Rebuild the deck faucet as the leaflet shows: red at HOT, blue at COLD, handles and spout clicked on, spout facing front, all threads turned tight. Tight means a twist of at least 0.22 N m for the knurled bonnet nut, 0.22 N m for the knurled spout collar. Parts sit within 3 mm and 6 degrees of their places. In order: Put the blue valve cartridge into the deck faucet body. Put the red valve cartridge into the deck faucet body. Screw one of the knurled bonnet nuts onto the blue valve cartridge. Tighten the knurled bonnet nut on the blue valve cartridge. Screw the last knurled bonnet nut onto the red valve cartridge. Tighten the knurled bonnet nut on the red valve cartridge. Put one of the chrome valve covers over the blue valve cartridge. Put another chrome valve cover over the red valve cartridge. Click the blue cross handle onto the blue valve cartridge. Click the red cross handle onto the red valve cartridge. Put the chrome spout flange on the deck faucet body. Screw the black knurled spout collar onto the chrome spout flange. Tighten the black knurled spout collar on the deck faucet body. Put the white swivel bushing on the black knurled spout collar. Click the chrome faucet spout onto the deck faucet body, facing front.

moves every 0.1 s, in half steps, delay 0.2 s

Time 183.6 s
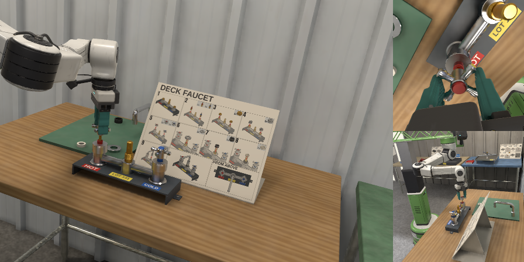C521 R443616527500600500542500409044e424550443

R500512500
R500510500
R500510500
R500510500
R500512500
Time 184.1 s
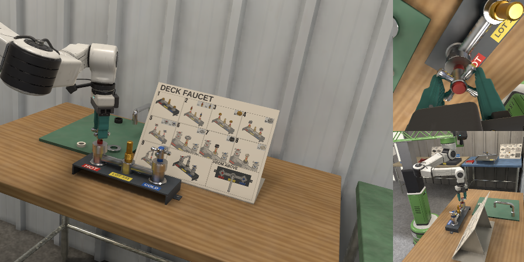C521 R443619527500600500542500409044e424552443

R500512500
R500516500
R500520500
R500520500
hold
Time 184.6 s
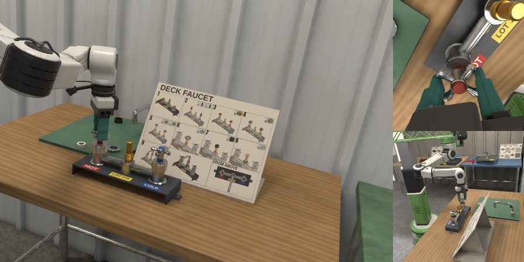C521 R443620527500600500542500409043e424553444

R500516500
R500512500
R500506500
R500502500
R500496500
R500492500
hold
hold
R500496500
R500498500500500500510
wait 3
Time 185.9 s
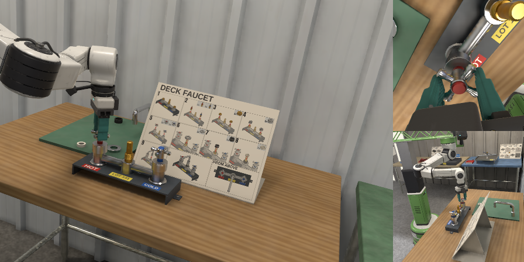C521 R443620527500600500542500409043e424553443

hold
hold
R500496500
R500474500
R500448502
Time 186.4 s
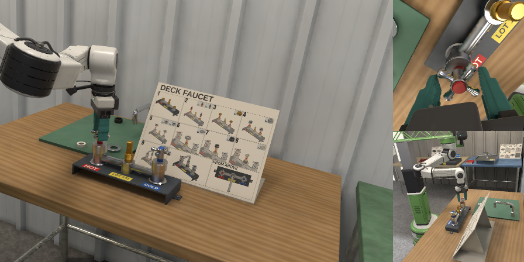C521 R443620527500600500542500409053e424553443

R501436513
R503440531500500502510e527460526
R507468561e545476557
R511502588e556502582
R512538605e556526598
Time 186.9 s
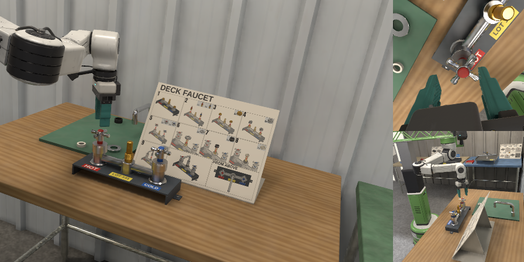C521 R444608530500600500542500409053e427546446

R511562607
R509580598
R510590586
R507590563
R505584542
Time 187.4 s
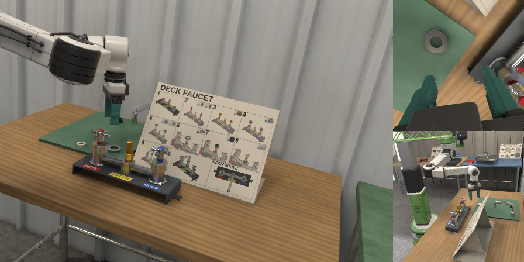C521 R446618556499600500542500409063e440553470

R503564523e498534528
R502544511
R502522502
hold
R500500498
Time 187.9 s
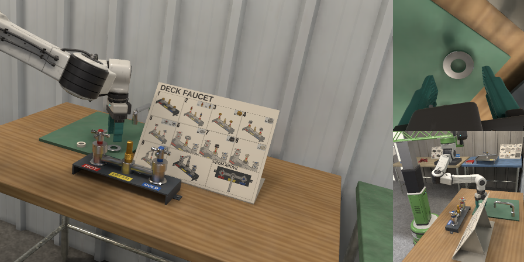C521 R447637566500600500542500409063e440564482

hold
R498502500
R498514500
R500528500
R500536500
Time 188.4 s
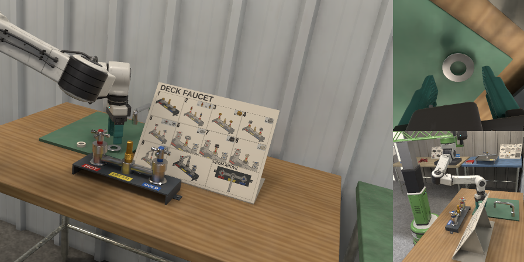C521 R447639566500600500542500409063e440565482

R500534500
R500526500
R500520500
R500512500
hold
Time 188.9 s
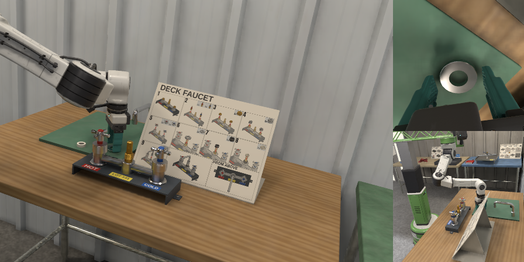C521 R447646566500600500542500409063e439569483

hold
R500498500500500500460
R500498500500500500460
R500498500500500500460
hold
R500500500500500500460
R500500500500500500460
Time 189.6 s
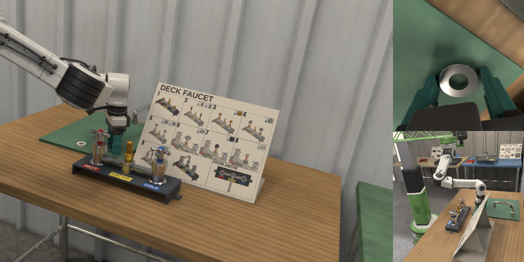C521 R447648566500600500542500409055e438570483

R500500500500500500490
R500500500500500500490
R500500500500500500490
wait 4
R501478494
R505456487e507470485
R514434466e506454462
